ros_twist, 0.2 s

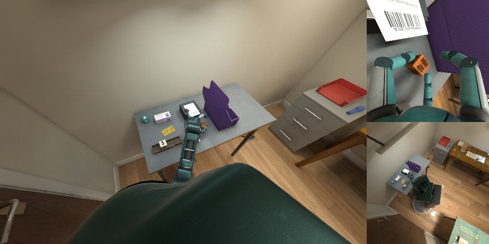R 339 -471 862, -1 -82 -57, -87 -27 41, 62, tips 0 -39 152, 33 19 153, -34 20 153. Base. Head -44 54. Camera 83 -51 1518, 42 -41 -81, -69 -72 0

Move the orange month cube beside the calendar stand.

twist: {linear: {x: 0.002, y: -0.023, z: -0.042}, angular: {x: 0.00, y: 0.00, z: 0.00}}
gripper: {position: 0.062}
thumb: {thumb_x: 0.000, thumb_y: 0.000, thumb_z: 0.000}
index: {index_x: 0.000, index_y: 0.000, index_z: 0.000}
middle: {middle_x: 0.000, middle_y: 0.000, middle_z: 0.000}
cmd_vel: {linear: {x: 0.000, y: 0.000}, angular: {z: 0.00}}
head: {pan: 0.00, tilt: 0.00}
